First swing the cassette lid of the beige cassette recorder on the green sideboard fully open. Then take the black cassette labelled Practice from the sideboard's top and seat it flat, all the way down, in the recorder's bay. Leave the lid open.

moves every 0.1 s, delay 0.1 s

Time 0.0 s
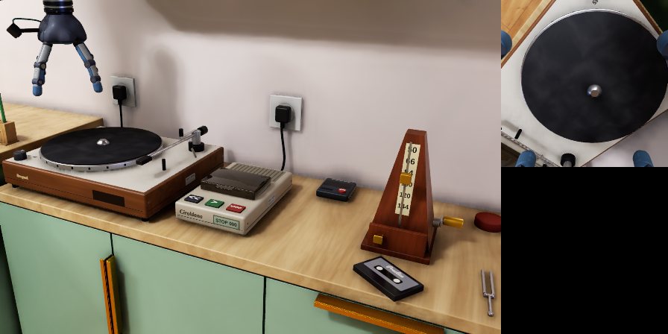C522 R397555513500600500542500591150t500414647i586500647m500586647r414500647e344510477

hold
R500500492500499500500
R501501479500498500500
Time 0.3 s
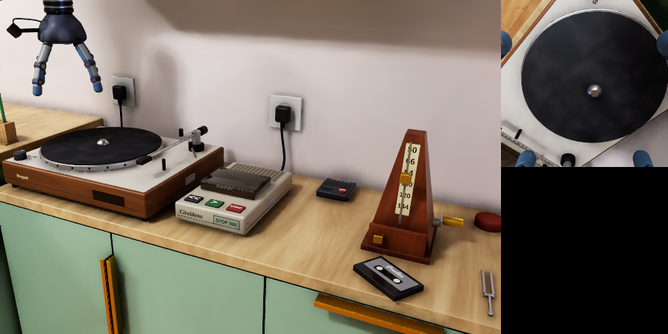C522 R397555513500600500541500591150t500414647i586500647m500586647r414500647e344510477

R501501465500496500500
R502501455500495500500
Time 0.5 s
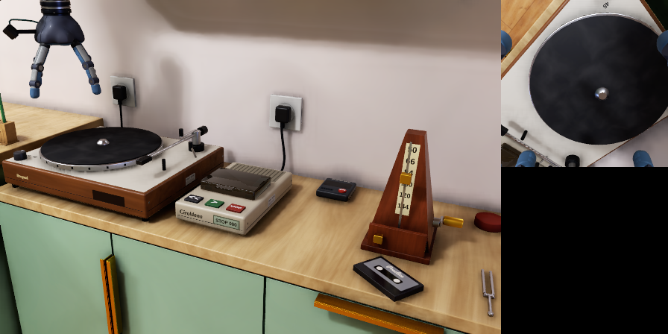C522 R397555507500600500540500592150t500414647i586500647m500586647r414500647e342511476

R502502450500495500500
R502502449499494499500
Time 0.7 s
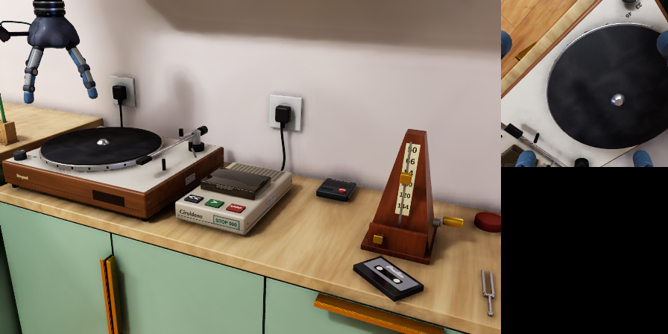C522 R398555497499600501536499593150t500414647i586500647m500586647r414500647e339511473

R502501449499494499500
R501501449499495500500
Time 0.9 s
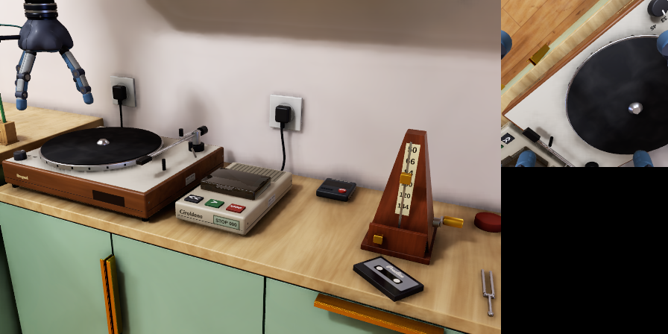C522 R399556486500600501531499595150t500414647i586500647m500586647r414500647e336511471

R502502449499495500500
R502502449499494500500
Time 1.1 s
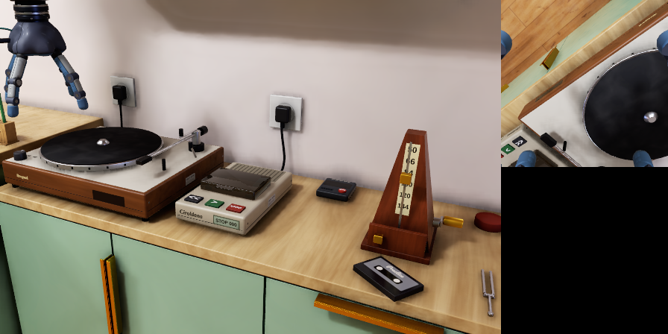C522 R399556474500600501528499596150t500414647i586500647m500586647r414500647e335511471

R502501449498494500500
R502501449498494500500
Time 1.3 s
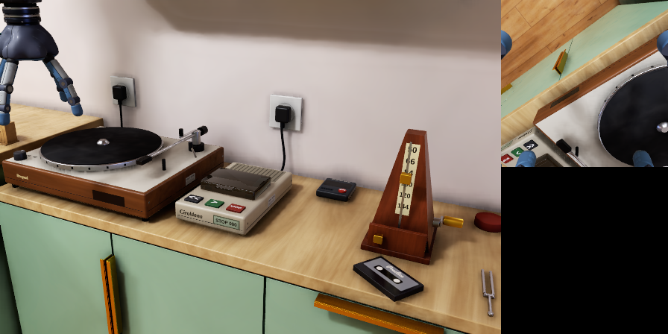C522 R400556463500600501523499597150t500414647i586500647m500586647r414500647e335511471

R502501456499495500500
R502501467499497500500
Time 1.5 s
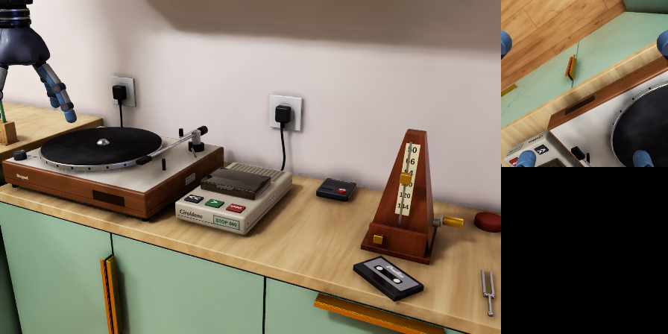C522 R400557453500600501519499598150t500414647i586500647m500586647r414500647e337511470

R501501481499498500500
R500500492
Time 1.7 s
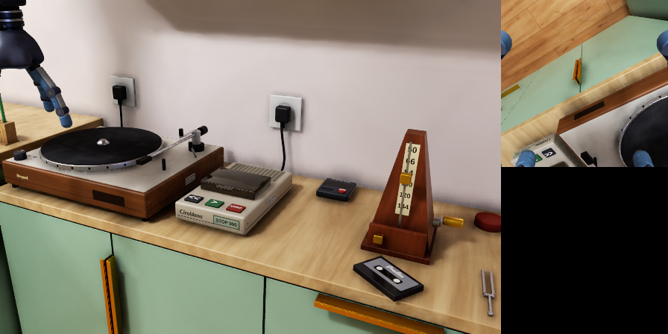C522 R401557446500600501517499598150t500414647i586500647m500586647r414500647e340511469

hold
hold
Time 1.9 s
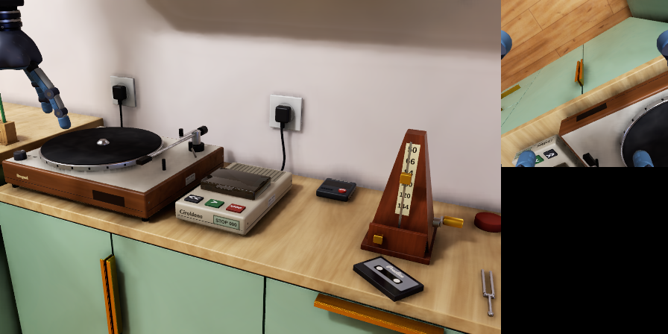C522 R401557445500600501517499599150t500414647i586500647m500586647r414500647e340511468

hold
Rt500498499i503500499m500502499r497500499
Rt500490495i510500495m500510495r490500495
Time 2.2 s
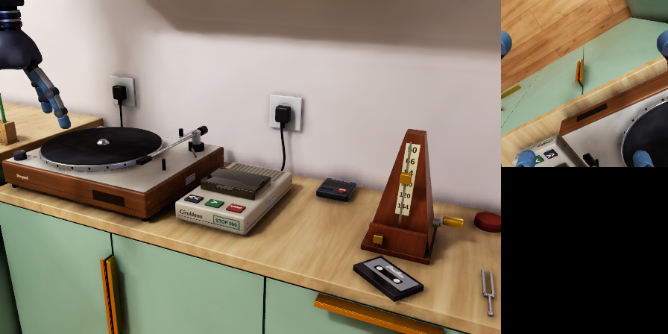C522 R401557445500600500517500599150t500414647i586500647m500586647r414500647e340511468

Rt500481488i520500489m500520489r480500489
Rt500477483i524500484m500525484r476500484
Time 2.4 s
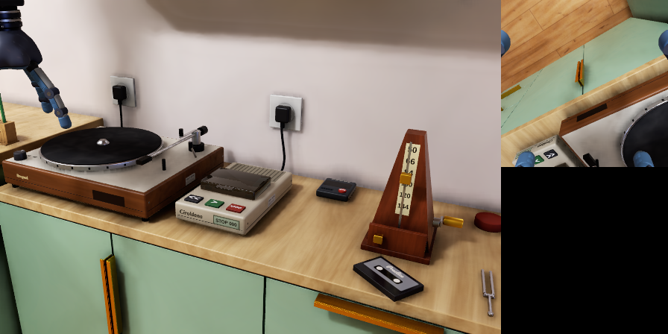C522 R401557445500600500517500599150t500411645i588500646m500588646r412500646e340511468

Rt500481485i520500486m500520486r480500486
Rt500490491
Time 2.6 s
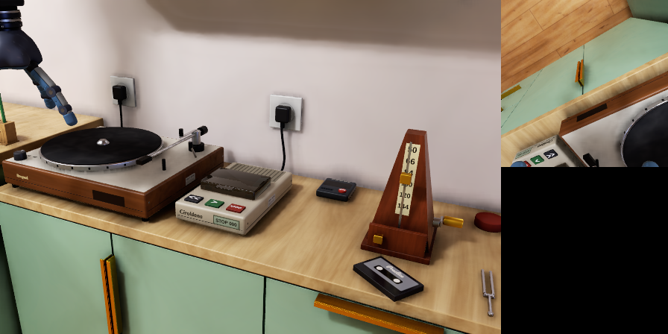C522 R401557445500600500517500599150t500401639i598500641m500598641r402500641e340511468

hold
Ri502500498r498500498
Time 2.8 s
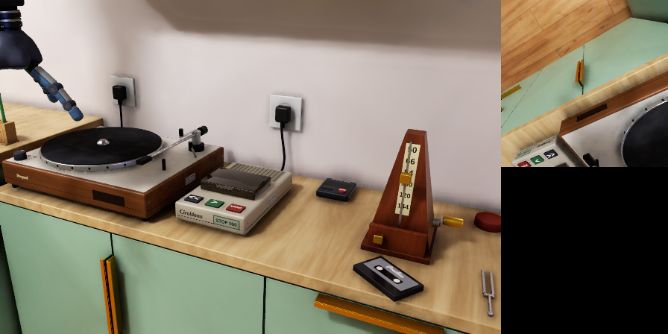C522 R401557445500600500517500599150t500387628i612500630m500612631r388500630e340511468

hold
B503501500
B511504500
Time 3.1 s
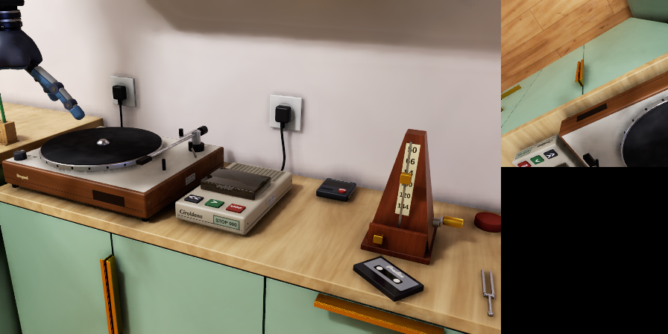C522 R401557445500600500517500599150t500387627i614500629m500614629r386500629e340511468

B522507500
B532511500
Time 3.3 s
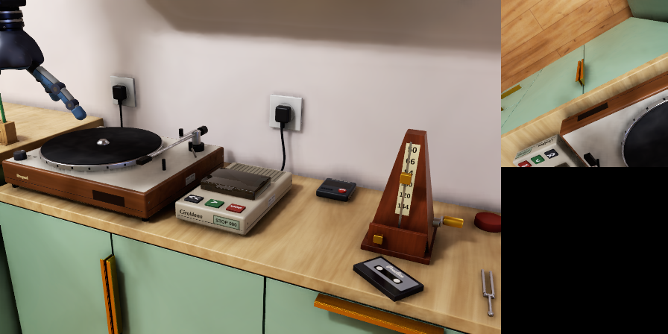C522 R402557445500600500517500599150t500387627i614500629m500614629r386500629e342511468

B541514500
B549516500
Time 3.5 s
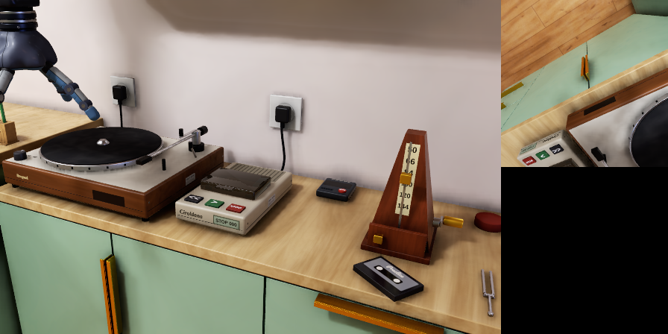C522 R409557444500600500517500599150t500387627i614500629m500614629r386500629e349511468

B555518500
B559520500
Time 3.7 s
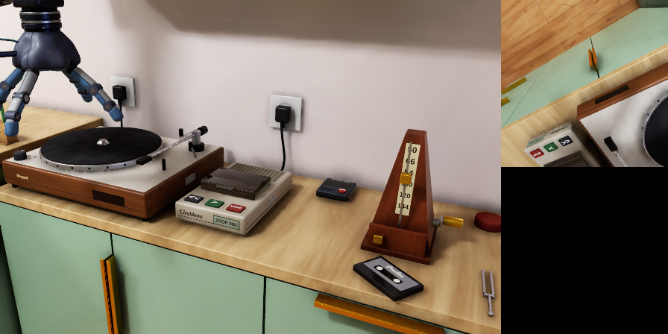C522 R421557443500600500517500599150t500387627i614500629m500614629r386500629e360511466

R501500500 B561521500
B562520500
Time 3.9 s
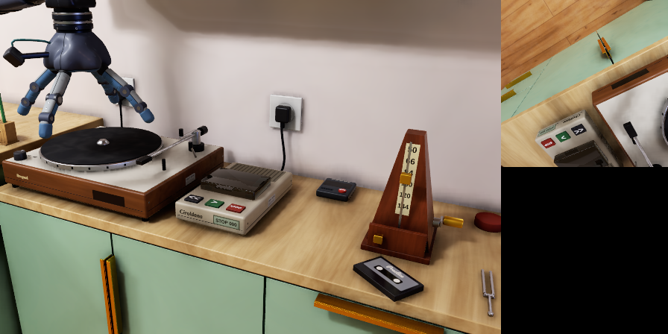C522 R431557442500600500517500599150t500387627i614500629m500614629r386500629e374511465

B560520500
B556519500
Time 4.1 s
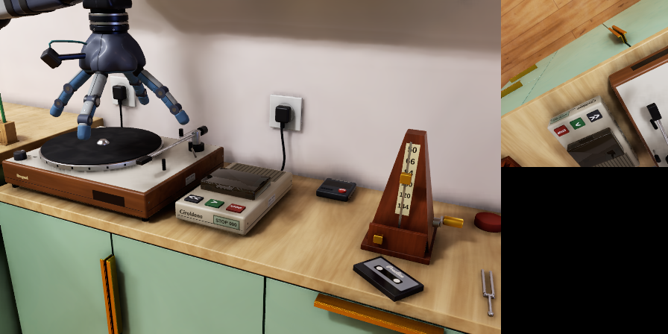C522 R449557440500600500517500599150t500387627i614500629m500614629r386500629e388511463

B550517500
B543514501
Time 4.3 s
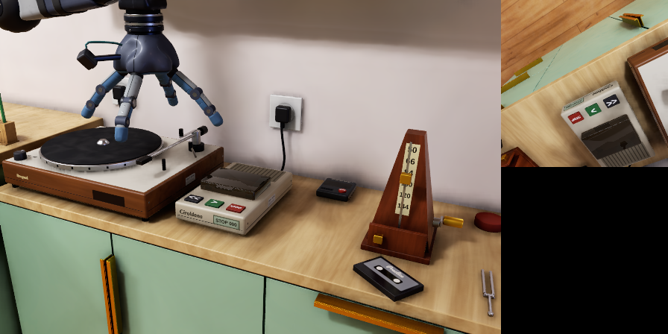C522 R463557439500600500517500599150t500387627i614500629m500614629r386500629e402511462

B535511501
B526508500
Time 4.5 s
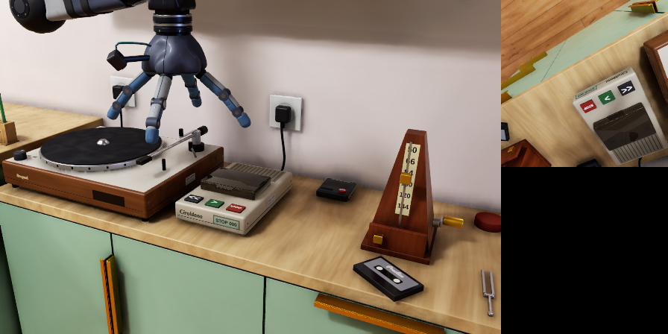C522 R473557438500600500517500599150t500387627i614500629m500614629r386500629e412511461

B515505499
hold
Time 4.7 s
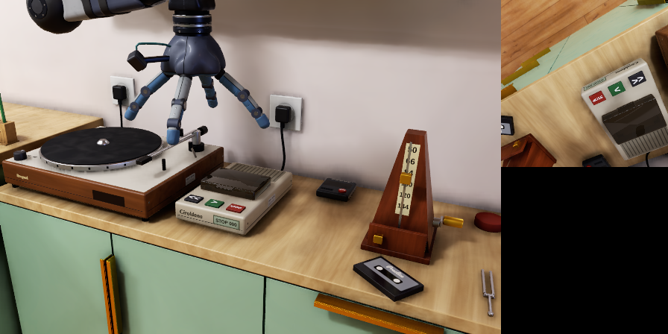C522 R480557437500600500517500599150t500387627i614500629m500614629r386500629e419511460

hold
hold
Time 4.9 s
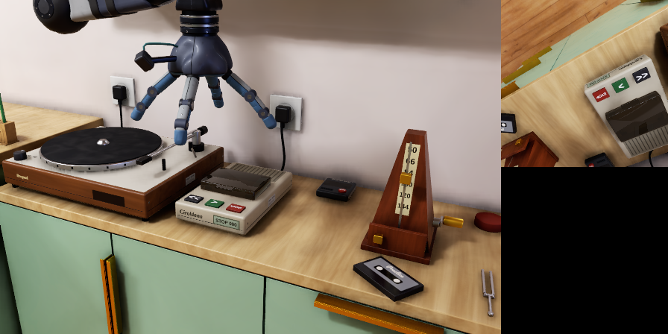C522 R481557437500600500517500599150t500387627i614500629m500614629r386500629e420511460

hold
hold
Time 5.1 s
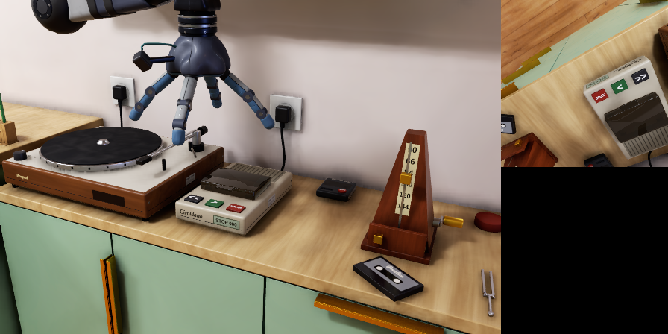C522 R480557437500600500517500599150t500387627i614500629m500614629r386500629e420511460

R500501500
R500504500e500504500
R500510500e500511500
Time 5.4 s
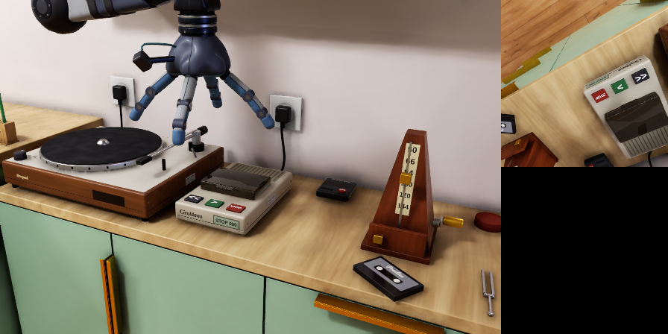C522 R481557437500600500517500599150t500387627i614500629m500614629r386500629e420511460

R500517500e500518500
R500522500e500521500
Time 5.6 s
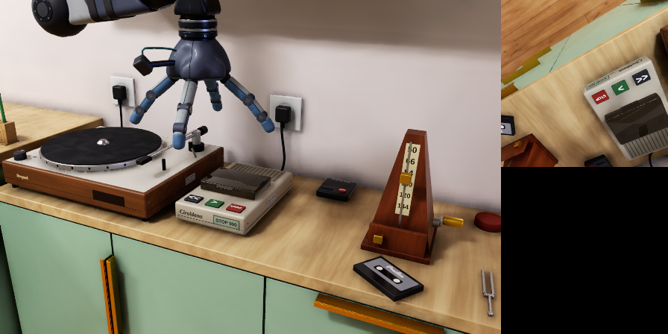C522 R481559437500600500517500599150t500387627i614500629m500614629r386500629e420513460

R500526500e499521500
R500524500e499520500
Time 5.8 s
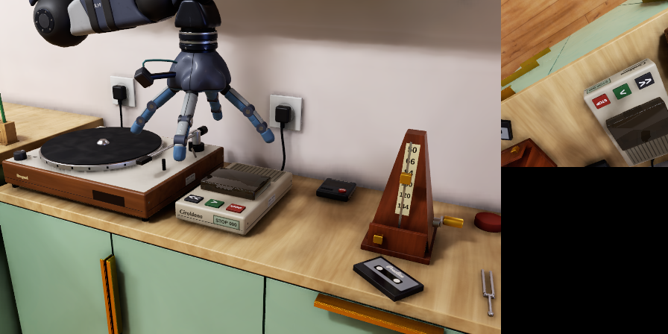C522 R481564437500600500517500599150t500387627i614500629m500614629r386500629e420518460

R500521500e500520500
R500519500e500520500
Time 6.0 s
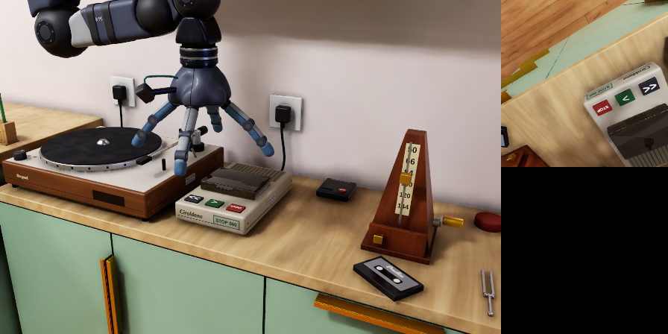C522 R481570437500600500517500599150t500387627i614500629m500614629r386500629e420522460

R500519500e500520500
R500520500e500520500
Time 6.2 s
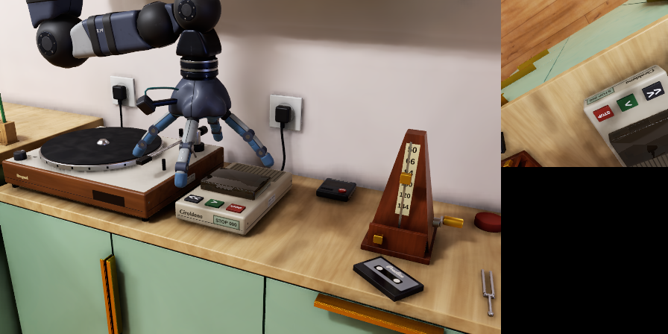C522 R481574437500600500517500599150t500387627i614500629m500614629r386500629e420527460

R500520500e500520500
R500519500e500520500
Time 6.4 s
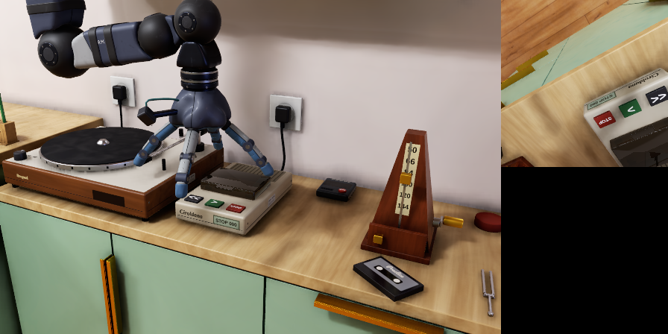C522 R481579437500600500517500599150t500387627i614500629m500614629r386500629e420531460

R500520500e500520500
R500520500e500520500
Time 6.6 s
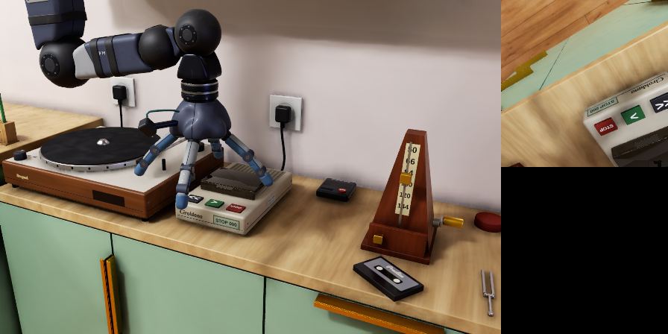C522 R481583437500600500517500599150t500387627i614500629m500614629r386500629e420536460

R500520500e500520500
R500519500e500520500
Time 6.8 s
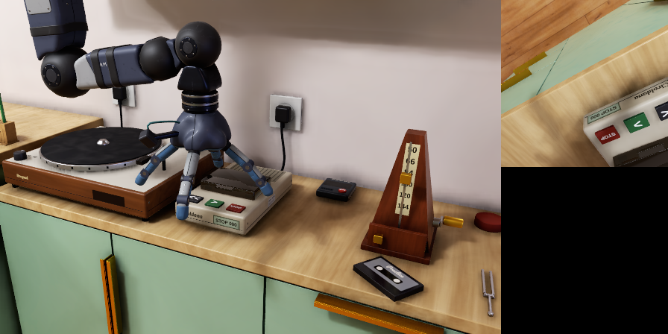C522 R481588437500600500517500599150t500387627i614500629m500614629r386500629e420540460

R500516500e501520500
R500509500e501516499
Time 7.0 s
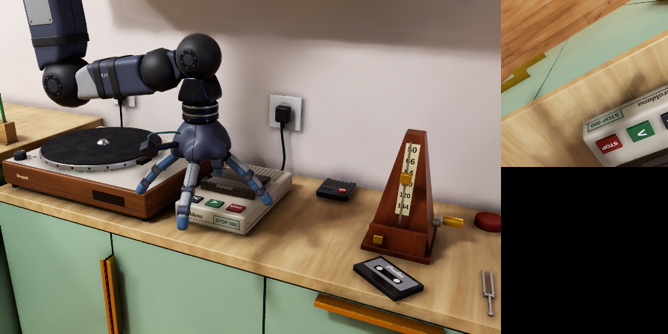C522 R481592437500600500517500599150t500387627i614500629m500614629r386500629e420544460

R500503500
hold
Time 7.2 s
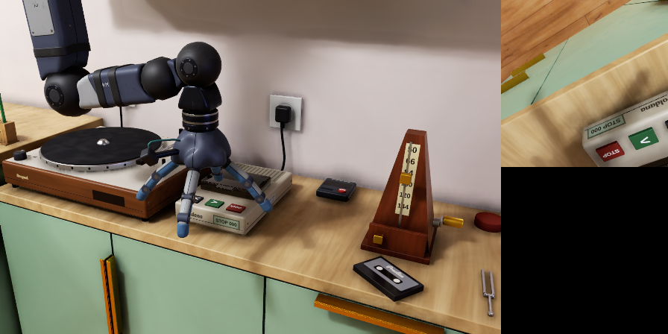C522 R481594437500600500517500599150t500387627i614500629m500614629r386500629e420548460

hold
hold
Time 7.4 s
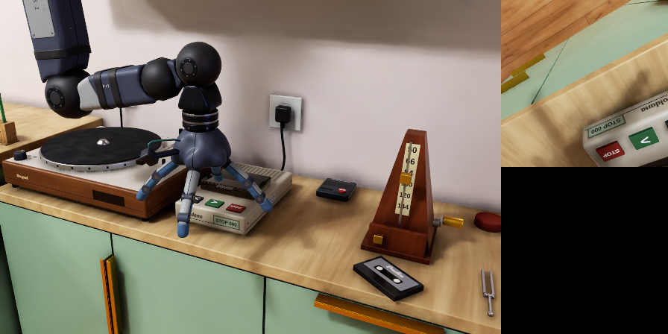C522 R481594437500600500517500599150t500387627i614500629m500614629r386500629e420549460

R501510503
R502518506
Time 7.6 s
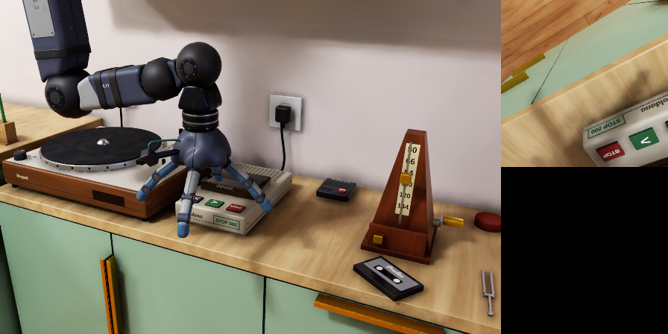C522 R481594437500600500517500599150t500387627i614500629m500614629r386500629e420548460

R502520507
R502518506
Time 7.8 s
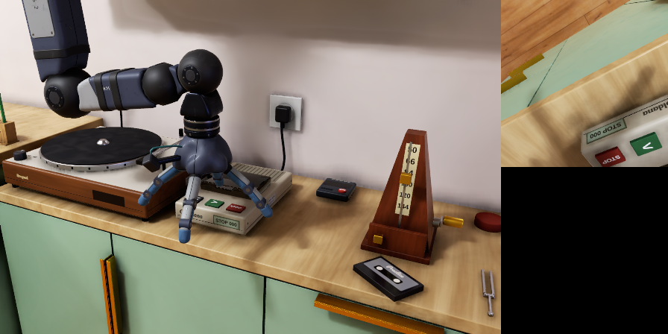C522 R481598438500600500517500599150t500387627i614500629m500614629r386500629e419548460

R502514505
R502509505
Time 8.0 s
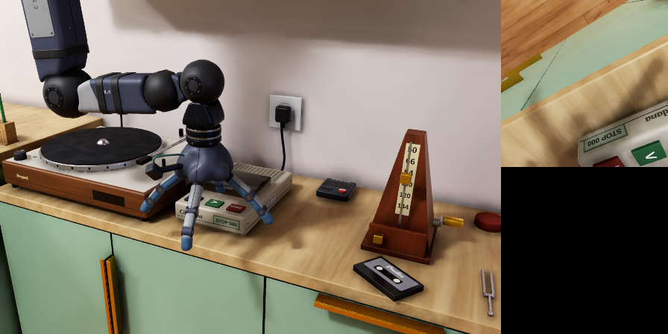C522 R482602439500600500517500599150t500387627i614500629m500614629r386500629e419549460

R502504504
R502501504
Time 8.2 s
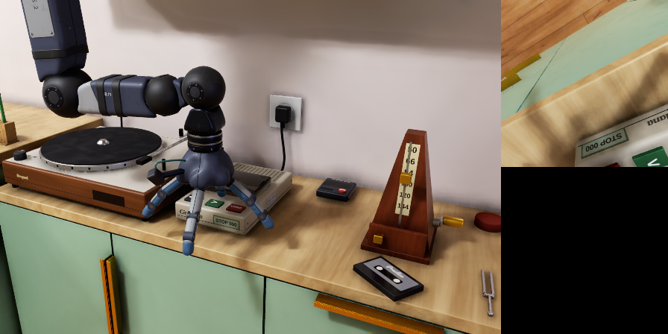C522 R482604440500600500517500599150t500387627i614500629m500614629r386500629e419549461

R502499504
R502496504
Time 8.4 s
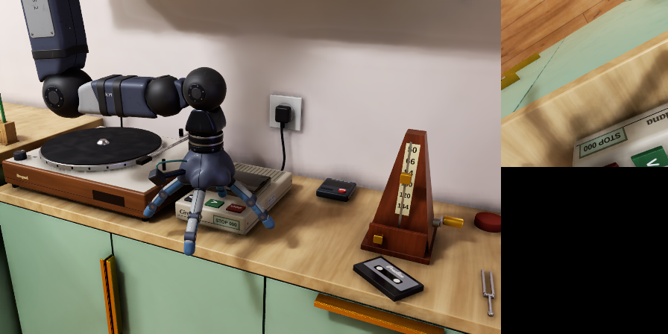C522 R482605441500600500517500599150t500387627i614500629m500613630r386500629e418549461

R502493504m500503497
R503490504m499506495
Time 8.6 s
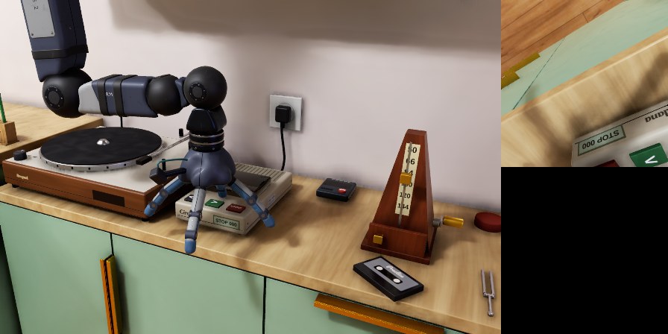C522 R482604442500600500517500599150t500387627i614500629m500610632r386500629e419549461

R504485506
R505480509m499508494
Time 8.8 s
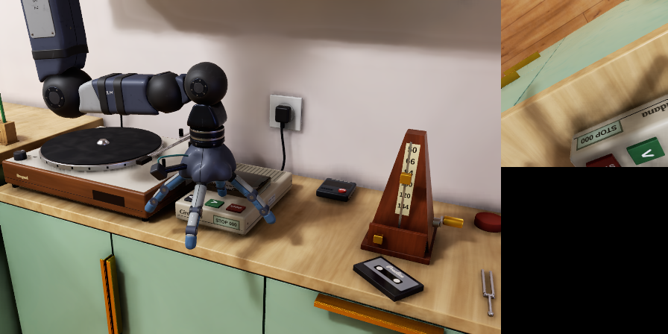C522 R483602443500600499517501599150t500387627i614500629m501609633r386500629e419549461

R505478511
R506478513500500499500m500500499
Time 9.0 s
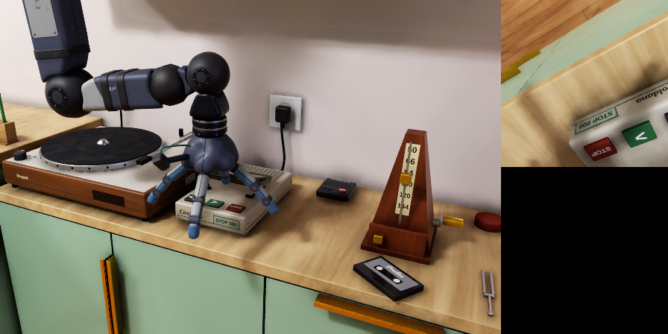C522 R484598445500600500517500599150t500387627i614500629m500615628r386500629e420548460

R508479516499500496500m500499500
R509480519499500493500
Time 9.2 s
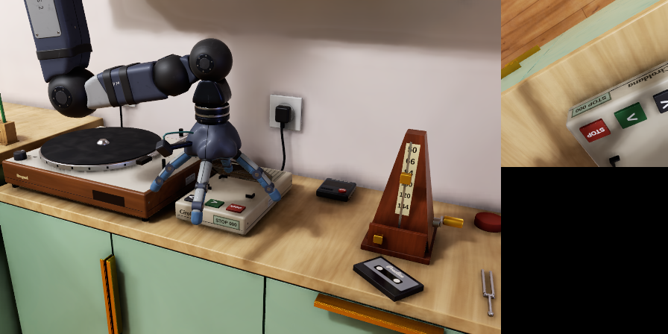C522 R485593447501600500517500599150t500387627i614500629m500616628r386500629e421548460

R510483521500500493500
R511486522501500494500
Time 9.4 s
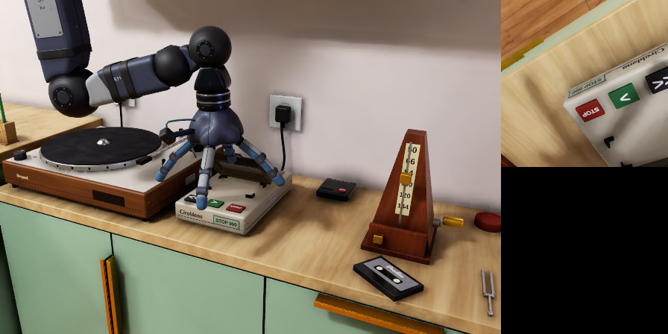C522 R487589450505600499517500599150t500387627i614500629m500613630r386500629e421548461

R512490523501500496500m500502499
R512493524501500497500
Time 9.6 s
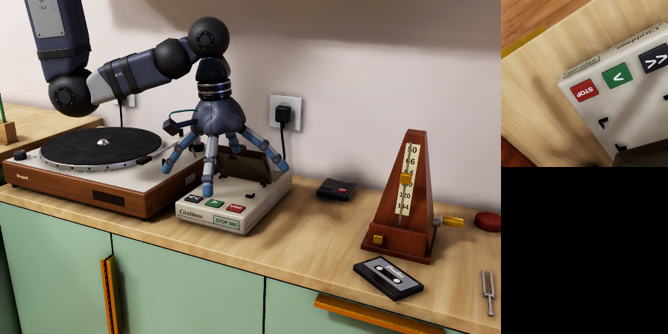C522 R490585456511599499517499599150t500387627i614500629m500612630r386500629e421548461

R511496522
R509499518502500500500
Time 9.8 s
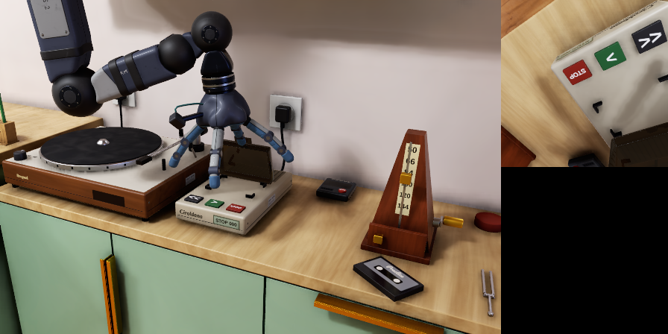C522 R492583462513599499517498599150t500387627i614500629m500614629r386500629e423548462

R507501514
R505501510
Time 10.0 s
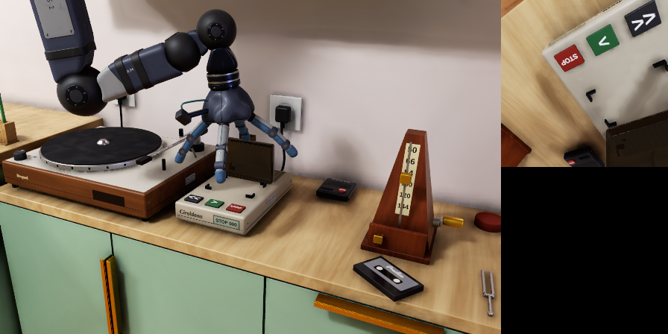C522 R494583466513599500517497599150t500387627i614500629m500615629r386500629e425548462

R502501506
Rm499504496
